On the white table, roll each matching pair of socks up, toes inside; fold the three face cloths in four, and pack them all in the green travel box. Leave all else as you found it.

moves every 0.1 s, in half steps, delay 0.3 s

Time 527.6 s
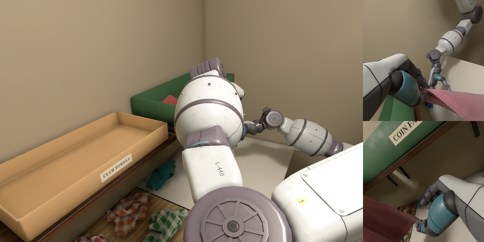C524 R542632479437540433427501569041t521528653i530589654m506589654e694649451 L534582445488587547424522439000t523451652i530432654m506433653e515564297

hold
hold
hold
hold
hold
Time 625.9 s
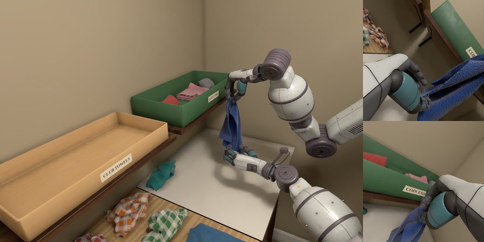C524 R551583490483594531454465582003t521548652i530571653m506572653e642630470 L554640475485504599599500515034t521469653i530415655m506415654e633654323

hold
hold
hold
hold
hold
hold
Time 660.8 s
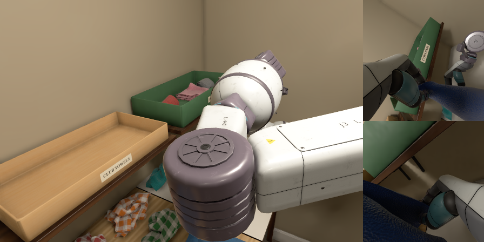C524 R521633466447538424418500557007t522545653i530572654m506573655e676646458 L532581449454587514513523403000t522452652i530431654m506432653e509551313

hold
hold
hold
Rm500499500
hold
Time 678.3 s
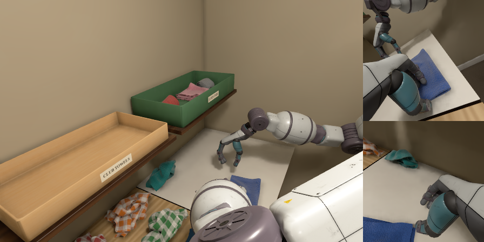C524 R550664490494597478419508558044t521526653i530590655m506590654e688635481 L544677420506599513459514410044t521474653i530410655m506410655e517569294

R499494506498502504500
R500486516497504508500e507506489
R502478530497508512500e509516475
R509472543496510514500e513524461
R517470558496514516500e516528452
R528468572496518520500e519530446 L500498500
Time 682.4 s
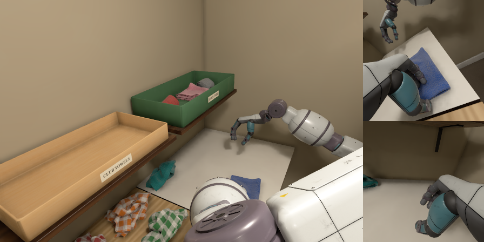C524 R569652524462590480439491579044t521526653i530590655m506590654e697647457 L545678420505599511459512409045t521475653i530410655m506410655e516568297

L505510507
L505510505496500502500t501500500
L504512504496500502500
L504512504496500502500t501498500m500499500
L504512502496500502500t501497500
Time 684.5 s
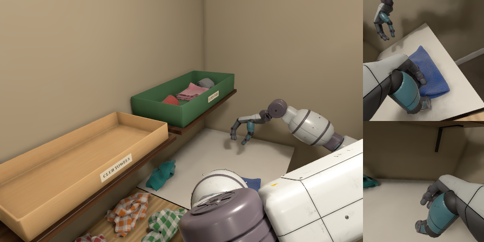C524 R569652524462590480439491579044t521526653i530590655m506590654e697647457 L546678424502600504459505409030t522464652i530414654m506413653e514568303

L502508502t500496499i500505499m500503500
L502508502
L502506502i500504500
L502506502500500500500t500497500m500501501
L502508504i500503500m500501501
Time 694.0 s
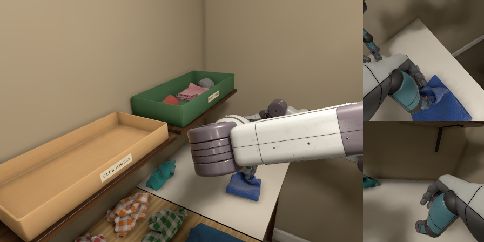C524 R568652524462590480439491579044t521526653i530590655m506590654e697647457 L570669471488597480449477417030t521467653i530417655m506416654e517571365

L500494502509498495500t501504500i500496500m500496500
L500496502t500506500i500494500m500494500
L500498500504500498500t500510500i500491500m500491500
Li500492500
hold
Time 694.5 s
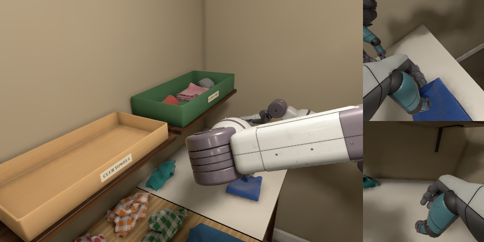C524 R568652524462590480439491579044t521526653i530590655m506590654e697647457 L570668472492599487450485415040t521472653i530411655m506411655e516572360

Lm500498500
hold
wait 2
L493500491502498498500t500499500i500501500m500501500
L486500480504496496500t500498500i500502500m500502500
L476500465511494493500t500497500m500501500
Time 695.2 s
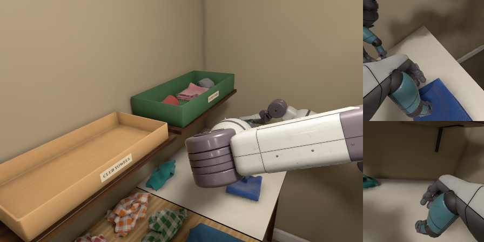C524 R568652524462590480439491579044t521526653i530590655m506590654e697647457 L570668472493599488450486415056t521480653i530404655m506404655e516572360

L471498454515494492500t500493499i500505499m500502499e487502420
L468500448515494490500t500498500i500503500m500503500
L470500450517494490500t500498500m500502500
L473504453517494490500t500501500
L475506453517494490500t500497500i500503500m500503500
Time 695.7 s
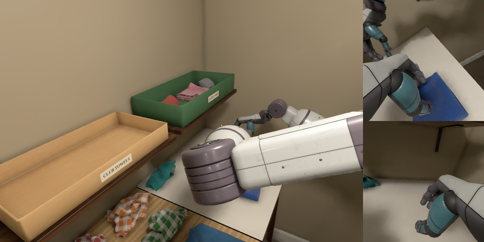C524 R568652524462590480439491579044t521526653i530590655m506590654e697647457 L564667464498600497453496412048t521475653i530408654m506406654e513573344

L475514455519494490500t500499500i500502500m500501500
L479526455519494490500t500496500i500504500m500502500
L484528464517496492500t500499500m500502500e507508444
L489522475513498493500m500501500
L493512487508498497500t500495499i500504499m500502499
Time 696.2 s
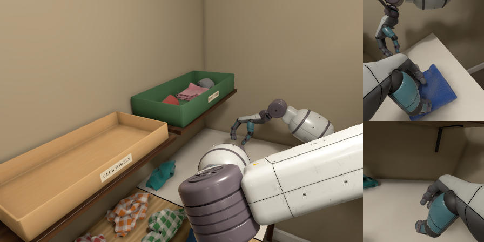C524 R569652524462590480439491579044t521526653i530590655m506590654e697647457 L558670453506599513458514410044t521474653i530410655m506409654e514576323

Lt500499500i501500500m500502500
L500500500500500500500t500498500i500502500m500501500
Lt500502501i500498501
Li500499500m500501500
hold
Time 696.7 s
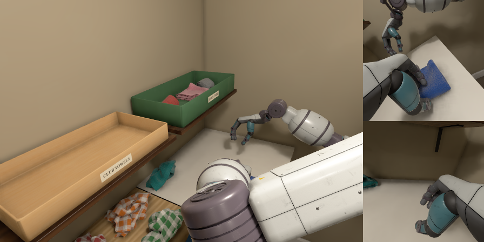C524 R568652524462590480439491579044t521526653i530590655m506590654e697647457 L557673449509598519460521411038t522471653i530413655m506412654e514576318

L500502500
L500504500
L502510500
L502514502
L502516502502500498500
L500514502
L500514500
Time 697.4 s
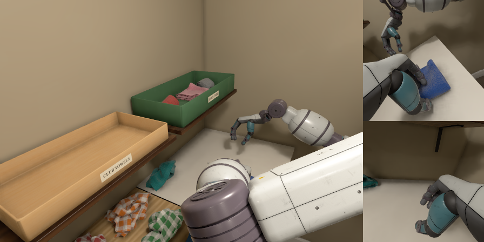C524 R568652524462590480439491579044t521526653i530590655m506590654e697647457 L557674449509598519460521411040t521472653i530412655m506413654e515577319

L500510500
L500508500
Lm500499501
hold
Lt500499500
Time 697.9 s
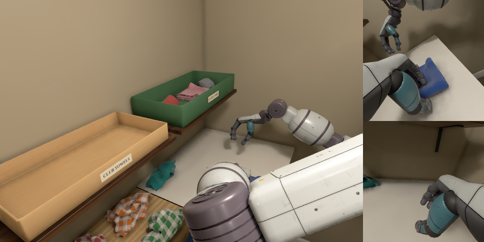C524 R568652524462590480439491579044t521526653i530590655m506590654e697647457 L557677450510598520460522411039t522472653i530413655m506413654e515579319

hold
L502504500502500500500t500498500i500501500m500501500
L502506502504500498500t500497500i500502500
L502506504506500497500t500493499i500504499m500502499
L502506504506500497500t501490498i500506499m500503499
L502506504508500497500t500492498
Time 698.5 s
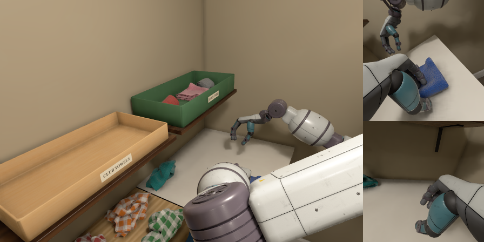C524 R569652524462590480439491579044t521526653i530590655m506590654e697647457 L557677450510597521460523411037t522471653i530413654m506414654e515579319

L502504504508500497500t501492498i500506499m500503500
L502502504508500497500t500494499i500505499m500502500
L504504504508500497500m500502500
L504504504509500495500i500504499m500502500
L504504502509500495500t500497500i500504500
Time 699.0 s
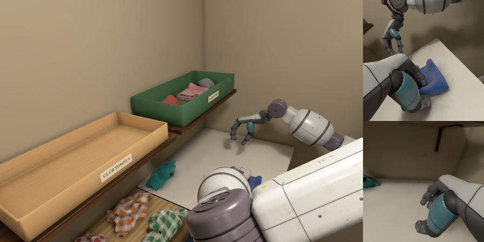C524 R569652524462590480439491579044t521526653i530590655m506590654e697647457 L558677451512595527461530413020t522459651i530420653m506418653e517582317

L502502502508500497500m500502501
L502502504508500497500t500497500i500503500
L501504506508500497500t500496499i500504499m500503500
Li500504499
L502502502t500496499i500504499m500503500
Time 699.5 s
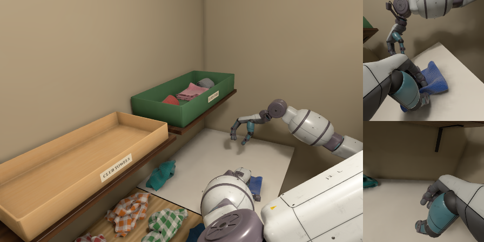C524 R568652524462590480439491579044t521526653i530590655m506590654e697647457 L558677452515593534462537416014t523457651i530423654m506421653e522591312

hold
Li500504499
Lt500495499
Li499504499m500502499
hold
Li500505499
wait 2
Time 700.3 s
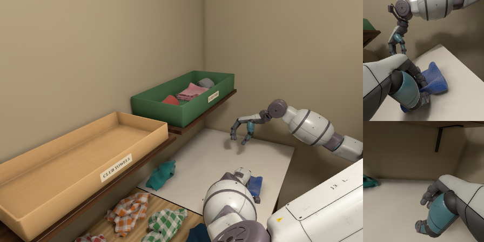C524 R569652524462590480439491579044t521526653i530590655m506590654e697647457 L559678453516592536462540416011t523455651i530425654m506423654e524594310

Lt500495499m500503500
hold
hold
Lt500494499i499505499m500503499
hold
hold
Lt500494498i500506498m500504499
Lt500493498
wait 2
L501488506496498502500e475464521
L501472512492496503500
L500456518489496505500e448408550
L500450518488496503500i500506499e463430538
L502442518488494503500e486472512
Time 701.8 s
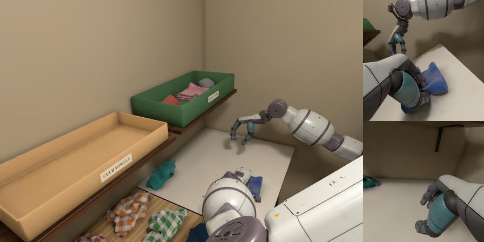C524 R568652523462590480439491579044t521526653i530590655m506590654e697647457 L559675454515593534463537415008t522454652i530426654m506425654e519587314

L498434518487490505500m500503499e503504494
L494426519487484505500t500493498i500506498e507514489
L489422521489480505500m500503499e505510495
L491424521490478503500i500506498
L491424521490476503500
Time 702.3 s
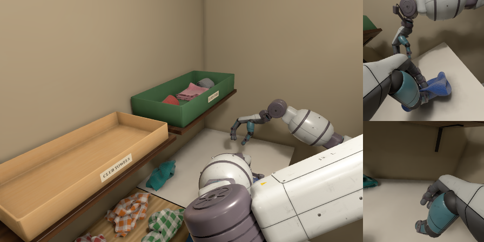C524 R568652524462590480439491579044t521526653i530590655m506590654e697647457 L558660458509596525468527409008t522454652i530427654m506426654e516580317

L489422521492476503500
L490424517494476501500t501492498
L490426515496476502500
L492424515496478502500m500503499
L492424515498482502500e490480517
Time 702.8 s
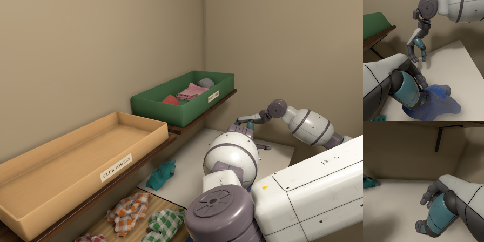C524 R568652524462590480439491579044t521526653i530590655m506590654e697647457 L555641463503598519487519403007t521455652i530427654m506427654e516581319

L492424513500484500500e488474515
L493424509502484500500
L493424509502484500500
L493422507502486500500
L493422507502486500500
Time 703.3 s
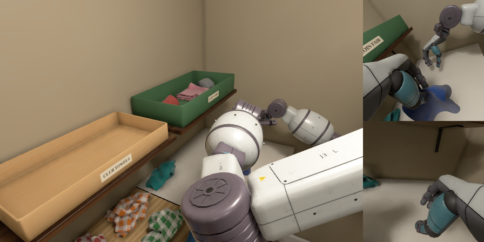C524 R568652524462590480439491579044t521526653i530590655m506590654e697647457 L553622466500598518503518402007t520454652i530427654m505427654e514576322

L491424507502486500500
L493424509502486500500e487468521
L493422509502486502500e487464525
L493422509502486502500e489464525
L493424509502486500500e491468525
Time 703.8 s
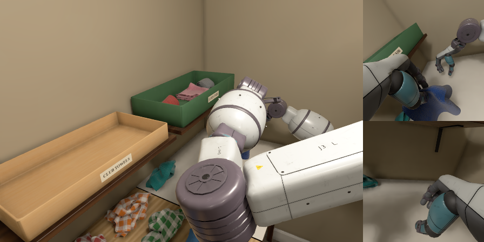C524 R568652524462590480439491579044t521526653i530590655m506590654e697647457 L551603468498598520515520403007t520454652i530427654m505427654e512570326

L493422511502486500500e491466525
L493424509504488502500e491466527
L495418509504488502500e491462527
L495420509504488502500i499506498e493462527
L495416511506488503500e495460528
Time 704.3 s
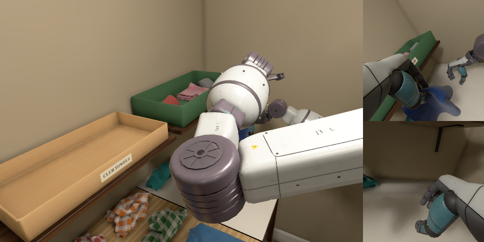C524 R568652524462590480439491579044t521526653i530590655m506590654e697647457 L549583471494597522526522406007t520454652i530427654m505427654e509562333

L493418511506488503500e495460528
L493424511504488500500e494462530
L491424511506488503500e494462530
L490424513506488503500e496460530
L490430515506486503500e498462532
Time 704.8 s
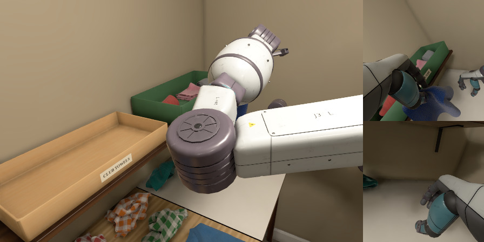C524 R569652523462590480439491579044t521526653i530590655m506590654e697647457 L548563473491596525535526410007t519454652i529427654m505427654e508552339

L488432517506484503500e500460534
L482436520505484505500
L475436525506482503500
L466434530505480505500
L457438537505478505500
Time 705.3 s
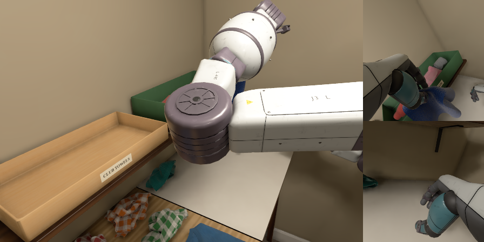C524 R568652524462590480439491579044t521526653i530590655m506590654e697647457 L544545477485595528545531417007t519454652i529427654m505427654e507543347

L453446543505478505500
L450462544505478505500e509470541
L448476546505480505500e510476537
L448490546504482504500e510486535
L444500548504484504500e510494535
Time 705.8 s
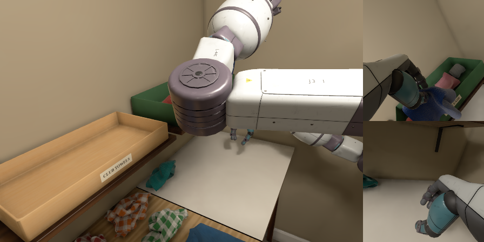C524 R569652524462590480439491579044t521526653i530590655m506590654e697647457 L534531487478593529559536427007t519454652i529427654m505427654e509534358

L442502551504484504500e510498537
L439504553504484504500e510498537
L441504553504486504500e511498540
L439504553504486504500e512498538
L440504551504488504500e514498536
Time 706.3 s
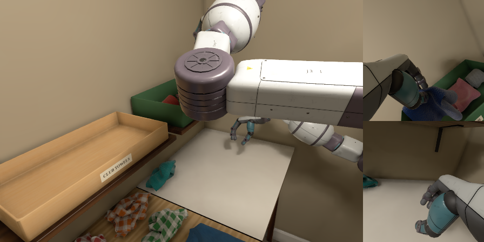C524 R568652524462590480439491579044t521526653i530590655m506590654e697647457 L519530499472592527567539437007t519454652i529427654m505427654e511532367

L440508549504488504500e514500536
L442510546504490502500e512500532
L444518544504490502500
L445530540502492502500
L447540538502492502500
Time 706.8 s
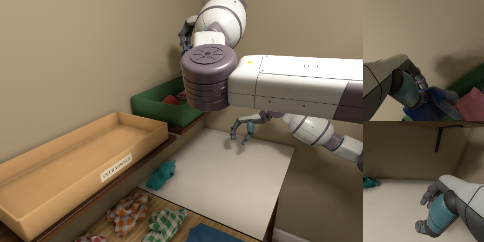C524 R568652524462590480439491579044t521526653i530590655m506590654e697647457 L504531511467591525573542446007t519454652i529427654m505427654e515531377

L447552536502492502500
L452554535502494500500e511520523
L462546528500496500500
L474530517
hold
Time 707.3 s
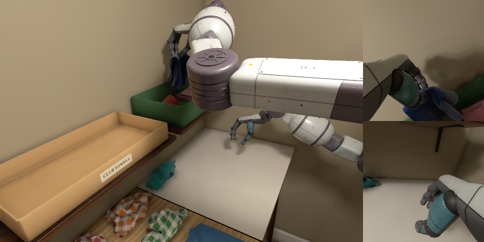C524 R568652524462590480439491579044t521526653i530590655m506590654e697647457 L491541521465591523576542451007t519454652i529427654m505427654e518535384

hold
hold
L500500500
hold
hold
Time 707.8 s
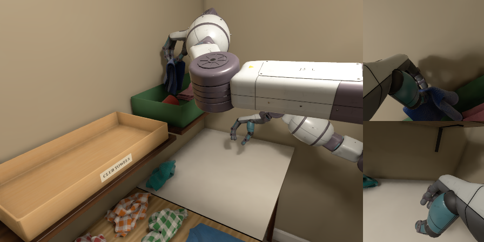C524 R568652524462590480439491579044t521526653i530590655m506590654e697647457 L488545523464591523577542452007t519454652i529427654m505427654e519536385

L500502502
hold
L500502502
hold
hold
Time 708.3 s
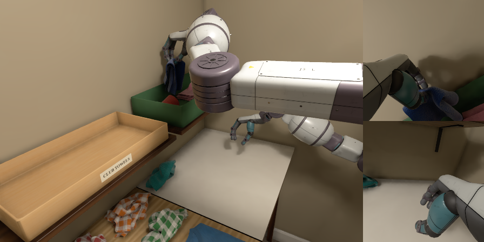C524 R568652524462590480439491579044t521526653i530590655m506590654e697647457 L488546523464591523577542452007t519454652i529427654m505427654e519537386

hold
hold
hold
hold
hold
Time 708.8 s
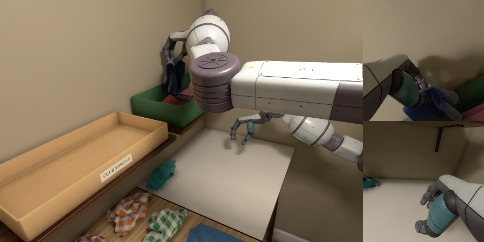C524 R568652524462590480439491579044t521526653i530590655m506590654e697647457 L488546524464591523577542452007t519454652i529427654m505427654e519537386

hold
hold
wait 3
L496506502502498502500
L492512503504498504500
L489522507505500509500
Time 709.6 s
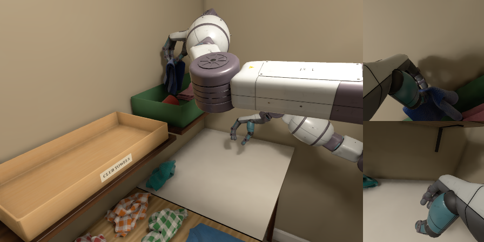C524 R568652524462590480439491579044t521526653i530590655m506590654e697647457 L488546524464591523577542452007t519454652i529427654m505427654e519537386

L487526507505500509500
L489530505505500509500
L494532501503500506500
L500534500503500506500e497518492
L502534498e497516492
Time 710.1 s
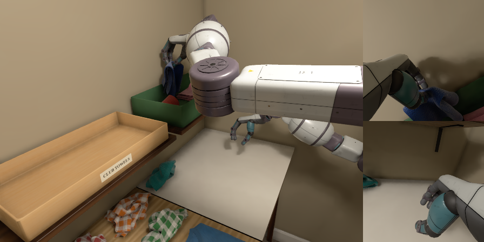C524 R568652524462590480439491579044t521526653i530590655m506590654e697647457 L485550525460588525575547454007t519454652i529427654m505427654e519541385

L506530497502500502500e497514492
L509526493
L515522490
L520516486498500496500
L526514485497500494500
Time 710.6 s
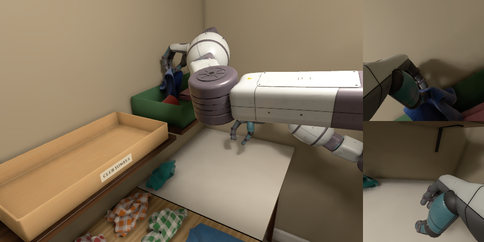C524 R568652524462590480439491579044t521526653i530590655m506590654e697647457 L485558525457586527573551455007t519454652i529427654m505427654e518545383

L528512483495500493500
L528514483495500493500
L526514485495500493500
L524514487495500491500
L524516485493498489500t503492498e498498498
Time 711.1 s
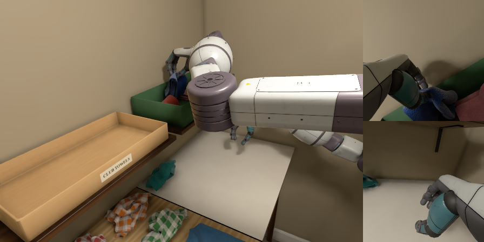C524 R568652524462590480439491579044t521526653i530590655m506590654e697647457 L491562521460588525574548453007t519454652i529427654m505427654e517548381

L522516484493498489500m501503499
L522512486493500489500
L519512490493500489500
L513508491495500491500m500503499
L507504495496500496500
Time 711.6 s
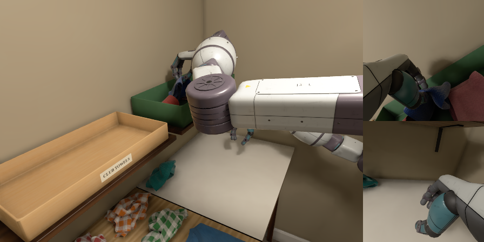C524 R568652524462590480439491579044t521526653i530590655m506590654e697647457 L497566517466592521578540452007t519454652i529428654m506427654e517548380

hold
Lm500503499
hold
hold
hold
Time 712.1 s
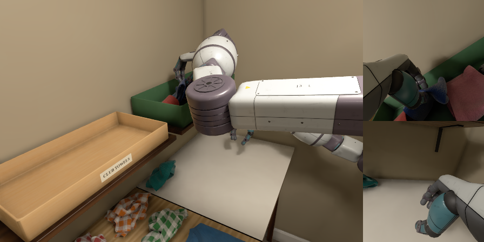C524 R568652524462590480439491579044t521526653i530590655m506590654e697647457 L500567515471594518580534450007t519454652i529428654m506427654e517548380

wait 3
L504502496498500498500
L509508495496500496500
L513514491495500491500
L515520492493500489500
L515520490493500489500i500506499
L517520492491500489500
L515522490491500487500t503491497i500506498m500503499
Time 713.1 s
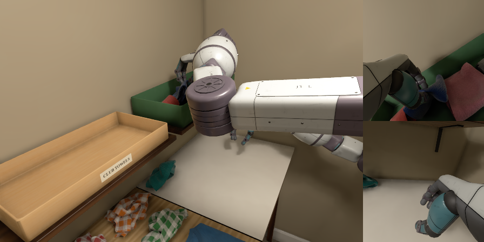C524 R568652524462590480439491579044t521526653i530590655m506590654e697647457 L502570514476596515581529449007t519455652i529428654m506428654e517549380

L515522492492500485500t503490497i500506498e502502502
L515524492492500485500i500506498e502502500
L515522492491500487500m500503499
L515524492491500487500
L513526491490500485500
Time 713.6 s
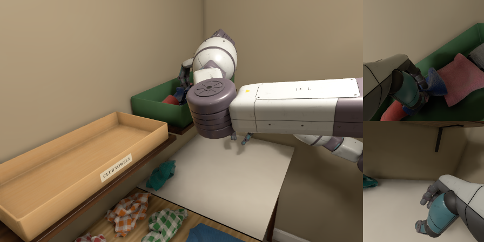C524 R568652524462590480439491579044t521526653i530590655m506590654e697647457 L507576511486599509584516448006t520455652i530428654m506428654e518551380

L511526493490500485500
L509524495490500485500
L506522497491500487500
L502518498495500489500
hold
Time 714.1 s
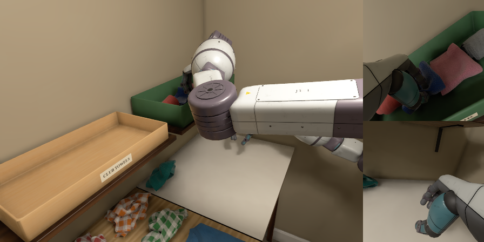C524 R568652524462590480439491579044t521526653i530590655m506590654e697647457 L510582509499600501585502447006t520455652i530429654m506428654e519553382

hold
hold
hold
hold
Lt502491497
L500500500498500500500t502495499i500503499m500501500
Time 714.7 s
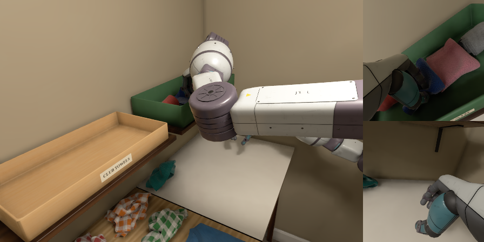C524 R568652524462590480439491579044t521526653i530590655m506590654e697647457 L511584509503600499585497447006t520455652i530429654m506428654e519554383

Lt501501500i500498500m500498500
L502500500t501503501i500497501m500497501
L502500500t501506501i500494501m500494501
L502498500t501504500i500497500m500496500
L500496500t500506500i500494500m500495500
Lt500501500i500498500m500500499
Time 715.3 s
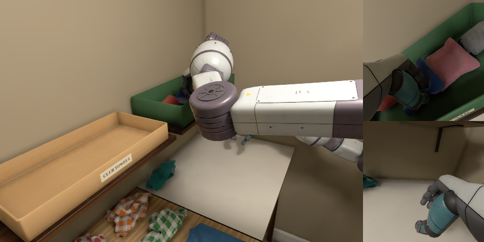C524 R569652524462590480439491579044t521526653i530590655m506590654e697647457 L511584509503600498585496447013t521459653i530425655m506425655e520554383

L500498500500500502500t500503500i500496500m500498500
L500496500t500501500i500499500
L500494500t500505500i500496500m500495500
L498490502t500501500i500499500m500498500
L498488502502500502500t500504500i500496500m500496500
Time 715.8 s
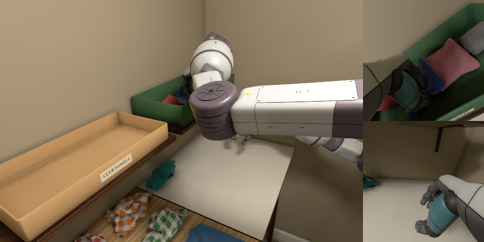C524 R568652524462590480439491579044t521526653i530590655m506590654e697647457 L511584509502600498585497447022t521463653i530420655m506421654e519553383

L498486502t500501500i500499500m500499500
L498484500502500504500t500504500i500496500m500496500
L498480500502500504500t500501500i500499500m500499500
L500472500504502504500t500504500i500496500m500496500e495482495
L500464498504502504500t500501500i500499500m500499500
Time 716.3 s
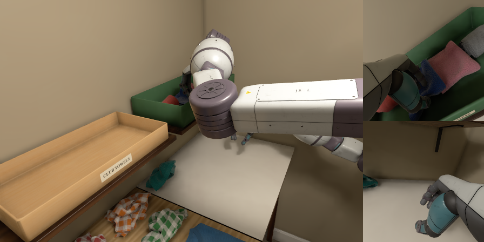C524 R568652524462590480439491579044t521526653i530590655m506590654e697647457 L511581509501600499585499447030t521467653i530417655m506417654e519552383

L500452496503502506500t500504500i500496500m500496500
L499444494503504506500t500503500m500497500
L499446494505506507500
L499456490505506507500
L500464484505506507500
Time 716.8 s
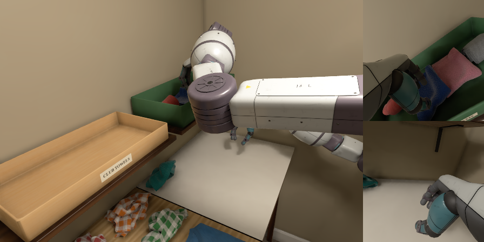C524 R568652524462590480439491579044t521526653i530590655m506590654e697647457 L510570508496600502584504445039t521471653i530412655m506412654e518547382

L501466474505508507500e484486468
L504470462504508504500e481488455
L507476455504510504500
L508480447505512505500
L509484443505512505500
